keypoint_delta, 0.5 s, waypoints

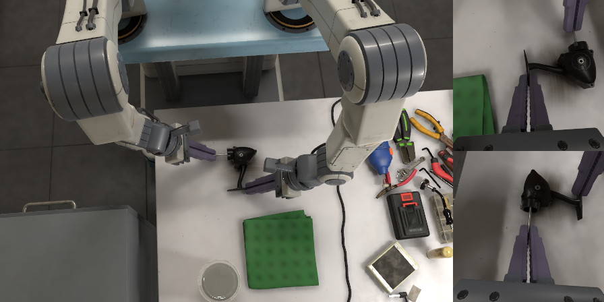R -38 959 295, 59 81 4, 8 0 -100, 3. L 57 962 215, -60 80 -1, -1 0 100, 3. Camera 980, 0 95 30, 100 0 0

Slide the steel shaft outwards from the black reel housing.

R489500499500500495499500504 L500500500500499496499499505
